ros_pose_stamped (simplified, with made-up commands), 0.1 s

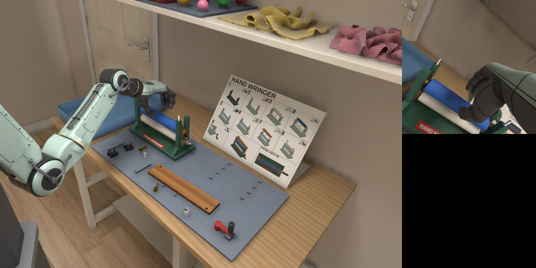R 500 -472 170, 15 -29 -95, 46 -83 32, 49, tips 20 22 149, 27 90 150, 5 90 150, -16 90 146. Base. Camera -455 -267 713, 77 -32 -56, -34 -94 6
pose: {position: {x: 0.5003, y: -0.4717, z: 0.1703}, orientation: {x: 0.955, y: 0.248, z: 0.038, w: 0.160}}
gripper: {position: 0.0487}
thumb: {thumb_x: 0.0198, thumb_y: 0.0221, thumb_z: 0.1489}
index: {index_x: 0.0272, index_y: 0.0895, index_z: 0.1500}
middle: {middle_x: 0.0051, middle_y: 0.0902, middle_z: 0.1504}
ring: {ring_x: -0.0165, ring_y: 0.0902, ring_z: 0.1456}
base: {forward: 0.0000, left: 0.0000, turn_left: 0.000}

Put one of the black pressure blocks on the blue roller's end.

pose: {position: {x: 0.4990, y: -0.4693, z: 0.1790}, orientation: {x: 0.955, y: 0.249, z: 0.037, w: 0.159}}
thumb: {thumb_x: 0.0197, thumb_y: 0.0223, thumb_z: 0.1489}
index: {index_x: 0.0271, index_y: 0.0896, index_z: 0.1500}
middle: {middle_x: 0.0052, middle_y: 0.0903, middle_z: 0.1503}
ring: {ring_x: -0.0164, ring_y: 0.0903, ring_z: 0.1456}
base: {forward: 0.0002, left: 0.0000, turn_left: 0.000}
